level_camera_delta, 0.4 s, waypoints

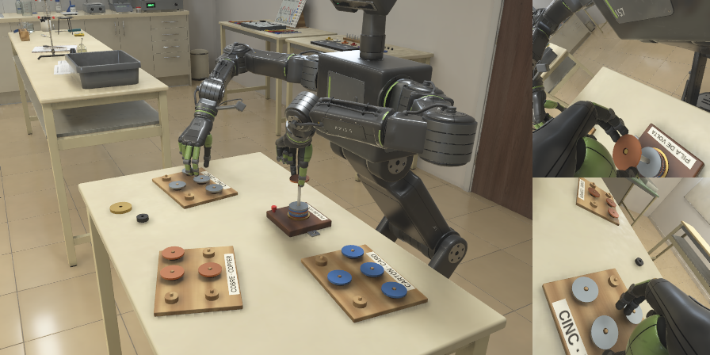R -186 547 1362, -2 100 -2, -39 -3 -92, 55, tips 15 12 124, 24 82 125, 6 82 125, -10 41 66, -21 39 59. L 82 481 1144, 0 100 3, 13 3 -99, 41, tips 15 -18 124, 24 -75 125, 7 -74 125, -10 -41 60, -22 -41 54. Base. Camera 605, 0 39 92, 100 0 0

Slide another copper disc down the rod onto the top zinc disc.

R500500501500500499499t500500500i500500500m500500500r500500500l499501500 L500540500500500500486t500494499i500502500m500501499r500500501l501500501 B500500500
